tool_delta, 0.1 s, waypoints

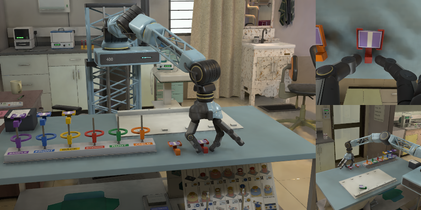R 170 499 1218, 4 100 0, 98 -4 18, 28, tips 0 -27 176, 30 125 157, 0 25 178, -30 124 157. Base. Camera 524, 0 27 96, 100 1 0

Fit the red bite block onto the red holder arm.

R500500503500500501501t500500500i500499501m500500500 B500500500
